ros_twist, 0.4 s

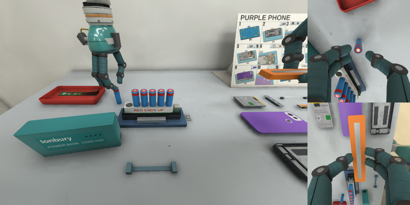R 367 -263 171, -1 1 -100, -100 -2 1, 18, tips 0 -18 145, 12 18 146, -12 18 146. L 491 123 85, -2 1 -100, 93 -37 -2, 26, tips 0 22 146, 12 -22 147, -12 -21 147. Base. Head 0 38. Camera 191 0 237, 79 0 -62, 0 -100 0

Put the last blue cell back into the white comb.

right_twist: {linear: {x: 0.000, y: 0.000, z: 0.000}, angular: {x: 0.00, y: 0.00, z: 0.00}}
right_gripper: {position: 0.004}
right_thumb: {thumb_x: 0.000, thumb_y: 0.000, thumb_z: 0.000}
right_index: {index_x: 0.000, index_y: 0.000, index_z: 0.000}
right_middle: {middle_x: 0.000, middle_y: 0.000, middle_z: 0.000}
left_twist: {linear: {x: 0.003, y: -0.001, z: -0.035}, angular: {x: 0.00, y: 0.00, z: 0.00}}
left_gripper: {position: 0.026}
left_thumb: {thumb_x: 0.000, thumb_y: 0.000, thumb_z: 0.000}
left_index: {index_x: 0.000, index_y: 0.000, index_z: 0.000}
left_middle: {middle_x: 0.000, middle_y: 0.000, middle_z: 0.000}
cmd_vel: {linear: {x: 0.000, y: 0.000}, angular: {z: 0.000}}
head: {pan: 0.00, tilt: 0.00}
